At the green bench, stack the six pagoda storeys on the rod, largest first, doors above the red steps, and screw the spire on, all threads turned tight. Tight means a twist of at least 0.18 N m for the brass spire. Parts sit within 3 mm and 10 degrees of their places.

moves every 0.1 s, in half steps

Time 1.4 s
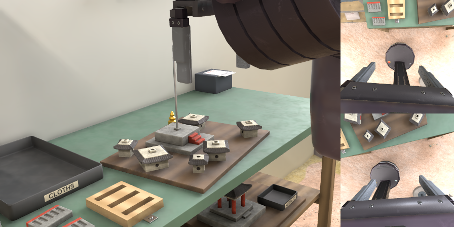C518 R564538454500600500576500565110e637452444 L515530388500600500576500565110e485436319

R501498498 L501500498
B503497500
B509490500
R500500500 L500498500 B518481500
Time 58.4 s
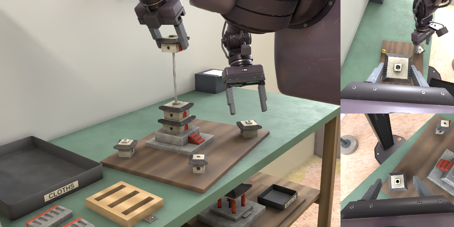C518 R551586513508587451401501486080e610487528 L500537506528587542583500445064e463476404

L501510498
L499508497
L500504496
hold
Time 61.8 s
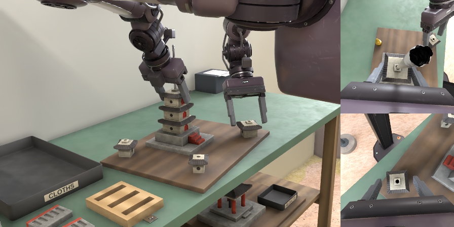C518 R551596513507586450401500486080e608494529 L500572506528587542583500445064e460492407

R501526498502500501500
R501516498
hold
hold
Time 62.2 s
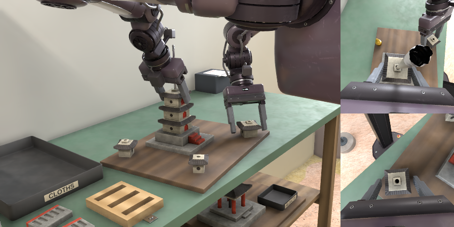C518 R551600513507587451401500486080e607496529 L500572506528587542583500445064e460492407

R501498498500500500474 L501502498500500500517
hold
hold
hold
hold
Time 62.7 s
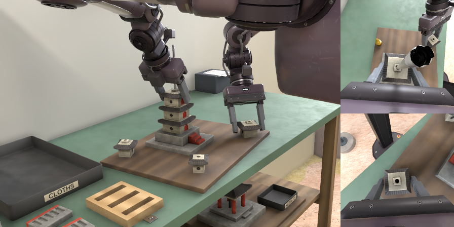C518 R551600513507587450401500486061e607496529 L500572506528587542583500445064e460492407

hold
hold
hold
R501498498500500500494
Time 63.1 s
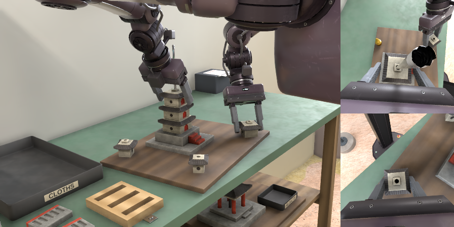C518 R551600513507587450401500486058e607496529 L500573506528587542583500445081e460492407

hold
R502498496 L502498496
hold
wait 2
R501486498 L497486492
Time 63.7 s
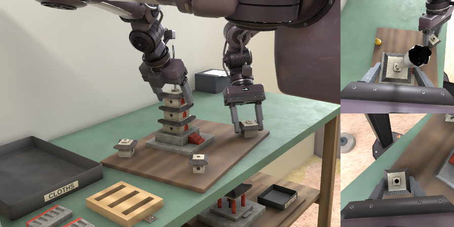C518 R551600513507587450401500486058e607496529 L500573506528587542583500445081e460492407

R499472497500502500500 L491474485
R494456495500508500500 L483462475499500502500e496476479
R489446495500516500500 L474460464496498505496e496472474
R484448493500526500500 L460480458488492508500e500476485
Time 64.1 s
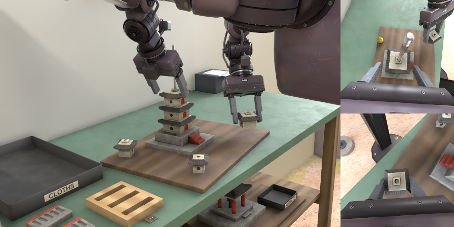C518 R550592513504587450400500493058e612493529 L496566501526588541584500446081e459488402

R475452491500532500500 L448510455479486513493
R473456492500536500500 L438532457474482515500
R472458494500538500500 L436544461472482514500
R475458493499538502500 L438550468470480513500
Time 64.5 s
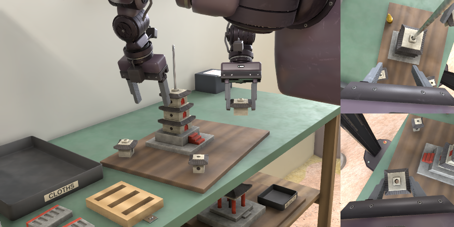C518 R544582511490587451402500520058e620493529 L483571493513596526590500456074e460485403

R475458493499538502500 L438554477470478513500
R475458493500538500500 L439554484473476512500e524506563
R475458493500536500500 L442552487474476510500e525514562
R475456493500536500500 L457538489480482506500e523516552
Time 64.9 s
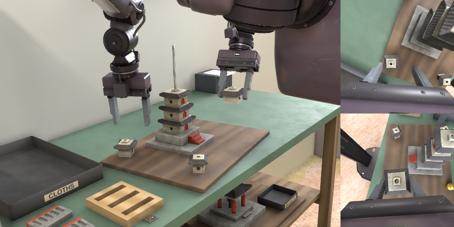C518 R538573510476587456412499547058e627493529 L470583489502600506596500473074e464487415

R474458495500538500500 L473524492488488503500e517514536
R475456493500538500500 L487510494495494502500
R475456493500536500500
R475458493500536500500e507488499
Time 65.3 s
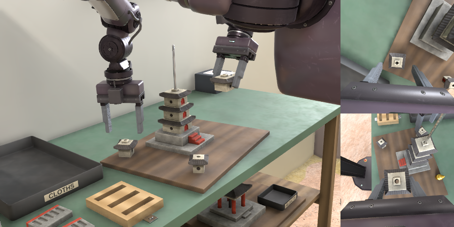C518 R532564510465587465428500570058e631492528 L466587488501600500598499478074e466489418

R475458493499538502500
R474456495500538500500
R476458496500536500500
R476458496500538500500
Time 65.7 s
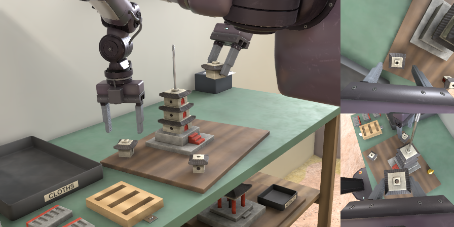C518 R527555509456587476451499587058e632490527 L466587488501600500598500478074e466489418

R476458494500538500500
R476458494500536500500
R477458497500536500500
R477456497500538500500
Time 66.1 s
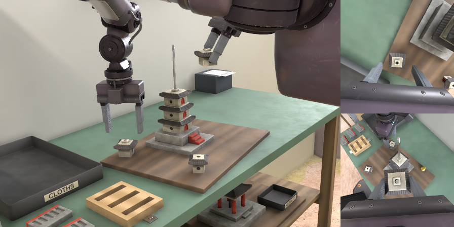C518 R521546508451587489478500598058e629487527 L466587488501600500598500478074e466489418

R478456495500538500500
R478458495500538500500e461468498
R478458495500538500500e458464497
R477458497500538500500e454466495
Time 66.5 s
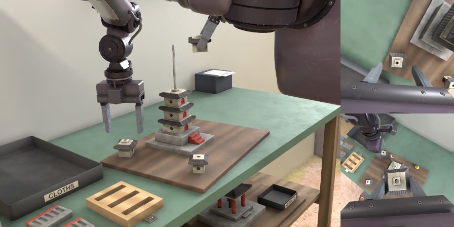C518 R516536508450587504507500600058e621480527 L466587488501600500598500478074e466489418

R477460497500536500500e453458488
R474464495500536500500e450446480
R470472493500538500500e443444475
R465482491500538500500e435448469
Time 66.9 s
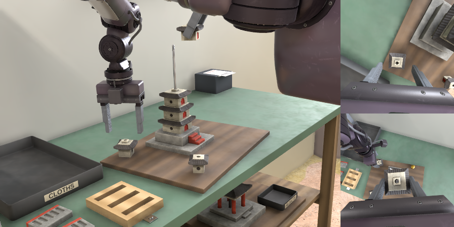C518 R510529508454587518535500594058e610469523 L466587488501600500598500478074e466489418

R458490490500536500500e430452465
R459498493502526501500e438462466
R466504493502518501500e450480475
R480504496
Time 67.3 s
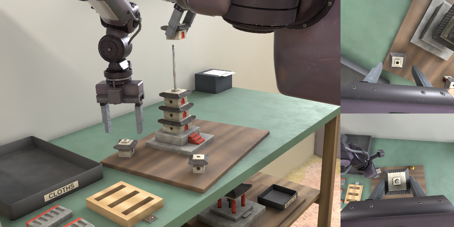C518 R501529506459587528554499584058e597460516 L466587488501600500598499478074e466489418

R493502497499502502500
R499500497
hold
R503498499500500500500
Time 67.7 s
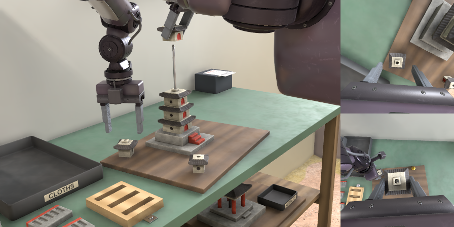C518 R500529506458587528555500583058e595461515 L466587488501600500598500478074e466489418

hold
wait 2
R504498500
hold
hold
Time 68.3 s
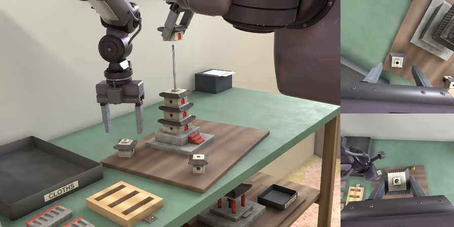C518 R500529506458587528555500583058e596461515 L466587488501600500598499478074e466489418

hold
R503502499
R503506499
R503508499
R503510499
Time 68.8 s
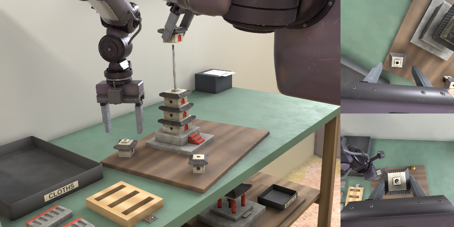C518 R500531506458587528555500583058e596461516 L466587488501600500598499478074e466489418

R503510499
R501508498
R502508496
R503510497
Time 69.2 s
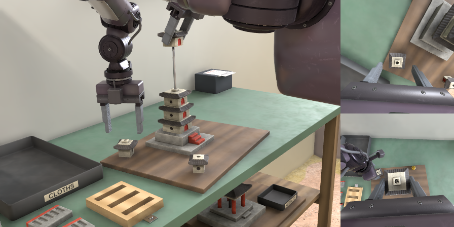C518 R500533506458587528555500583058e595463516 L466587488501600500598500478074e466489418

R503510499
R503508499
R503508499
R503510499
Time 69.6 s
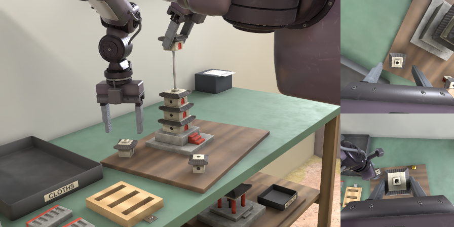C518 R500536506459587528555500583058e595464517 L466587488501600500598500478074e466489418

R503510499
R501508498
R502508496
R503506497
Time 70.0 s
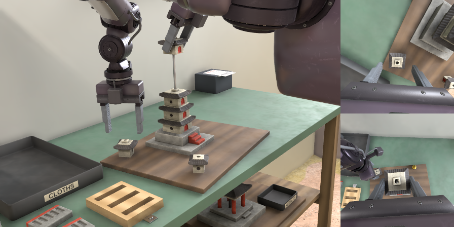C518 R500538506458587528555500583058e594465517 L466587488501600500598500478074e466489418

hold
hold
R503506499
R503516499
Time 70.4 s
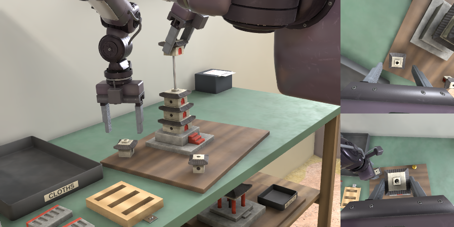C518 R500539506458587528555500583058e594465518 L466587488501600500598500478074e466489418

R501532498e490512502
R501546498e487518505
R503556499e485526509
R503560499e485530509
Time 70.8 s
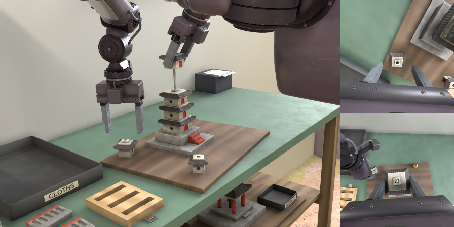C518 R500549506459587528555500583058e592469519 L466587488501600500598499478074e466489418

R503556497e486530507
R503548497e487526505
R503534499
R501520498
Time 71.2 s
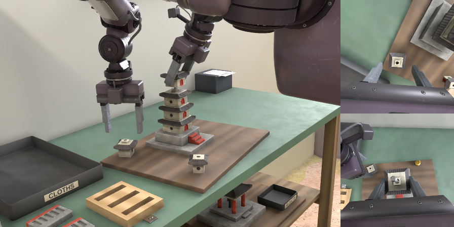C518 R500560506458587528555500583058e590474520 L466587488501600500598500478074e466489418

hold
R503500499
hold
hold
R503500497
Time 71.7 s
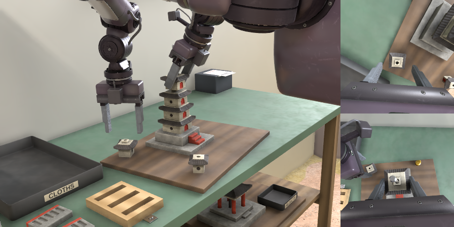C518 R500561506458587528555500583058e589475520 L466587488501600500598500478074e466489418

R503504497
R503508499500502500500
R503510499
hold
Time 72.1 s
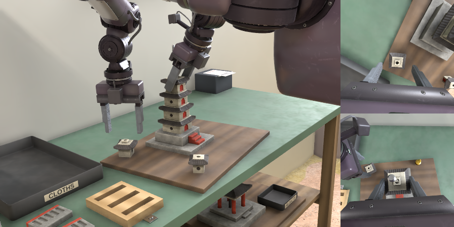C518 R500563506459587528556500583058e589476520 L466587488501600500598500478074e466489418

R503502497
hold
hold
L501508498499500502500
L502520501
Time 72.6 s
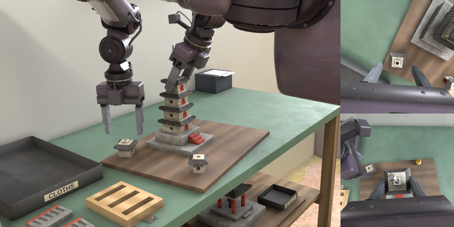C518 R500563506459587528556500583058e589476520 L466588488500600500598500478074e466489419

L502532501
L503540499
L503542499
L502538501
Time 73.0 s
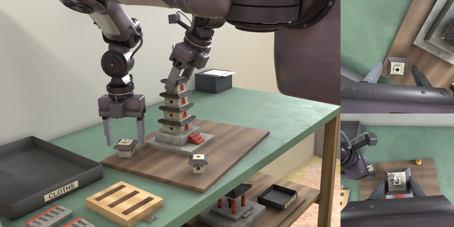C518 R500563506459587528556500583058e589476520 L466597488500600500598500478074e466494421

L503528499
L501516498
L501506498
hold
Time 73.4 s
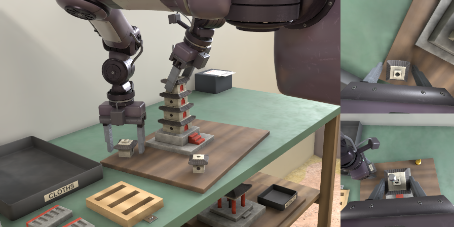C518 R500563506459587528556500583058e589476520 L466601488500600500598500478074e467497422

hold
R501502498497500501518 L501498498500500500473
hold
R503502499500500500500 L503498499
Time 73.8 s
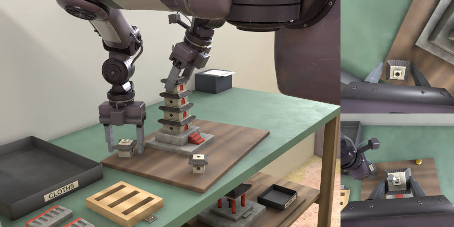C518 R500563506458587528556500583058e589476521 L466601488500600500598500478063e467497422

L503498499
hold
hold
hold
